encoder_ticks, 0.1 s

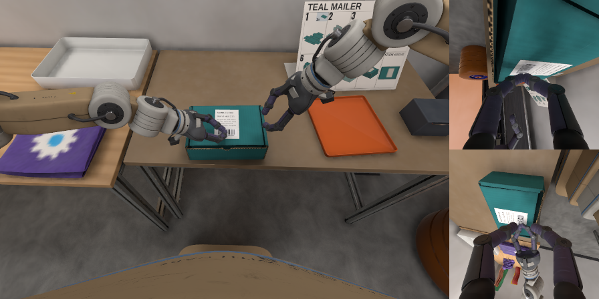R joints 86 29 -80 95 -70 -2 -29, 449 -98 183, 16 43 -89, -98 -3 -19, 22, tips 0 -19 146, 0 19 146. L joints 71 29 -96 96 -26 -17 -18, 467 17 101, 38 -64 -67, 90 42 10, 0, tips 0 5 145, 0 -5 146. Torso joints 535. Base. Head 1 57. Camera 90 1 590, 54 1 -84, 2 -100 0
3028,2380,1135,3134,1246,2030,1718,22,0,-19,146,0,19,146,2861,2373,956,3139,1757,1856,1842,0,0,5,145,0,-5,146,535,0,0,2048,2063,2700

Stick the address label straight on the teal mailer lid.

3045,2379,1123,3121,1243,2052,1716,21,0,-20,146,0,19,146,2849,2372,951,3135,1769,1855,1831,0,0,-20,130,0,32,120,533,0,0,2048,2062,2700
